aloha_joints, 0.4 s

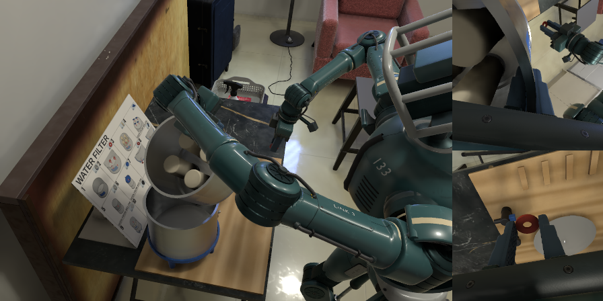R joints 96 86 -116 132 -113 67 -129, 344 -334 928, 21 1 -98, -1 100 0, 29. L joints 114 7 -108 57 -25 82 10, 487 -68 1193, -33 -52 -78, -45 -64 62, 7. Torso joints 444. Base. Camera 333 682 1836, 12 -72 -69, -98 -20 3
[1.990, 0.117, -1.885, 0.989, -0.432, 1.440, 0.169, 0.06, 1.671, 1.498, -2.024, 2.308, -1.981, 1.162, -2.258, 0.26, 0.444, 0.000, 0.000, 0.000]

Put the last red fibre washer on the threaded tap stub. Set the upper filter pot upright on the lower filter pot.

[2.034, 0.030, -1.955, 1.050, -0.595, 1.437, 0.099, 0.00, 1.671, 1.501, -2.025, 2.312, -1.983, 1.161, -2.258, 0.00, 0.445, 0.000, 0.000, 0.000]
